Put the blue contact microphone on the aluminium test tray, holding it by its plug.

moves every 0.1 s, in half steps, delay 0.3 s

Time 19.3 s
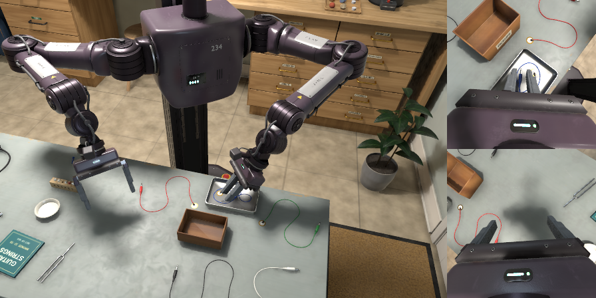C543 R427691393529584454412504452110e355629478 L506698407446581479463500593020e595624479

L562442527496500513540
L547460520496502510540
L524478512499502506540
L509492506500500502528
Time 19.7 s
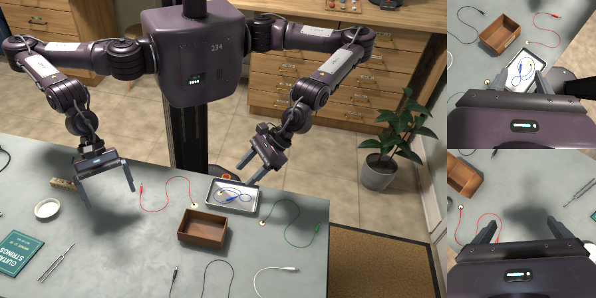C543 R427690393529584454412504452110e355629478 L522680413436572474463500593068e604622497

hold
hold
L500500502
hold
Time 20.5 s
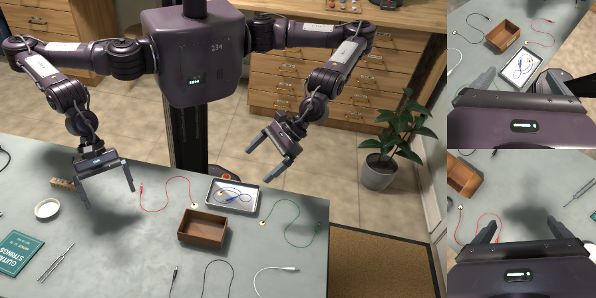C543 R427690393529584454412504452110e355629478 L525678415434571474463500593110e605622501

hold
hold
hold
hold
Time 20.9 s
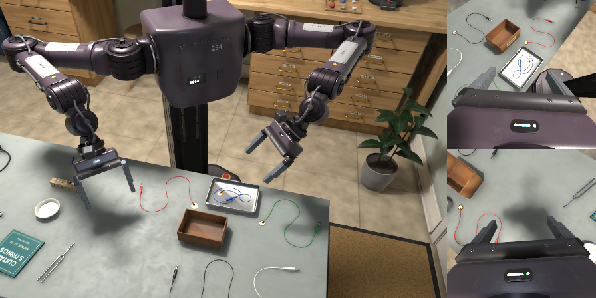C543 R427690393529584454412504452110e355629478 L525678415434571474463500593110e605622501

hold
hold
hold
hold
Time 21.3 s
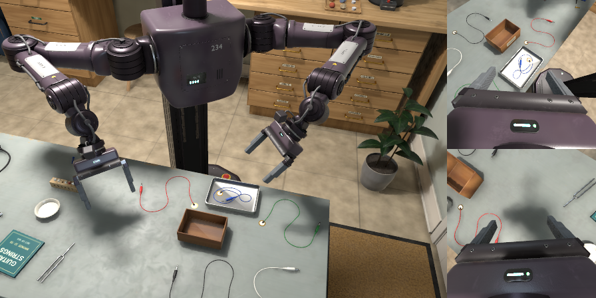C543 R427690393529584454412504452110e355629478 L525678415434571474463500593110e605622501

done
